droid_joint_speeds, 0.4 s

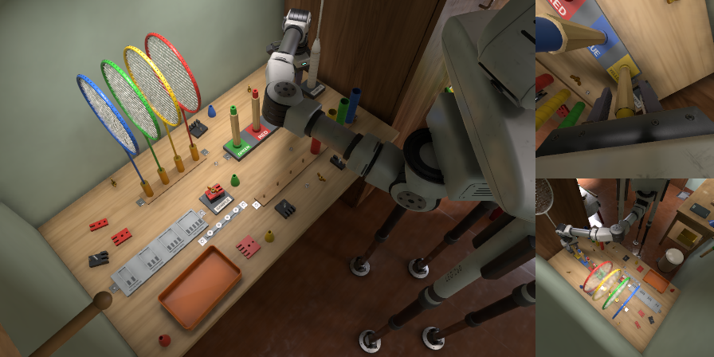R joints 29 95 97 76 84 84 52, 477 -563 140, 0 0 -100, 40 -92 0, 48. Torso joints 612. Base. Camera 574 429 1092, 0 -52 -85, -100 0 0

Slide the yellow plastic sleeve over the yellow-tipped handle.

[0.02, 0.10, -0.07, 0.00, -0.07, 0.10, 0.02, 0.51, 0.000, 0.000, 0.000, 0.000]
